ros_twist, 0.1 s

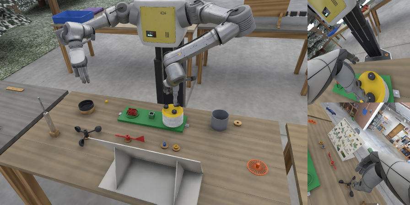R 625 -217 321, -1 0 -100, 86 50 0, 33, tips 15 26 134, 25 75 135, 7 75 135, -11 44 71. L 472 180 162, 0 0 -100, 84 55 0, 104, tips 9 11 133, 26 -113 135, 7 -113 135, -11 -43 71. Base. Camera 1404 446 847, -75 -30 -59, -33 94 -7

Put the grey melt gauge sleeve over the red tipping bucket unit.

right_twist: {linear: {x: 0.000, y: 0.004, z: 0.001}, angular: {x: 0.00, y: 0.00, z: 0.00}}
right_gripper: {position: 0.033}
right_thumb: {thumb_x: 0.000, thumb_y: 0.000, thumb_z: 0.000}
right_index: {index_x: 0.000, index_y: 0.000, index_z: 0.000}
right_middle: {middle_x: 0.000, middle_y: 0.000, middle_z: 0.000}
right_ring: {ring_x: 0.000, ring_y: 0.000, ring_z: 0.000}
left_twist: {linear: {x: -0.017, y: 0.243, z: 0.000}, angular: {x: 0.01, y: 0.01, z: 0.45}}
left_gripper: {position: 0.104}
left_thumb: {thumb_x: 0.000, thumb_y: 0.000, thumb_z: 0.000}
left_index: {index_x: 0.000, index_y: 0.000, index_z: 0.000}
left_middle: {middle_x: 0.000, middle_y: 0.000, middle_z: 0.000}
left_ring: {ring_x: 0.000, ring_y: 0.000, ring_z: 0.000}
cmd_vel: {linear: {x: 0.000, y: 0.000}, angular: {z: 0.00}}
